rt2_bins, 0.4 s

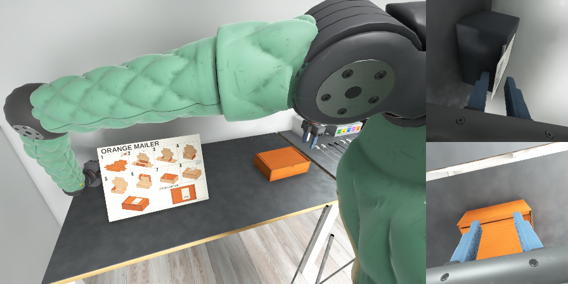R 759 -15 142, 1 0 -100, -89 -45 -1, 48. L 509 1012 79, 97 3 -26, 26 1 97, 24. Base. Camera -222 378 700, 85 11 -51, 13 -99 1

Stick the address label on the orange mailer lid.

0 128 128 128 128 128 128 143 128 128 128 128 128 128 255 128 128 128
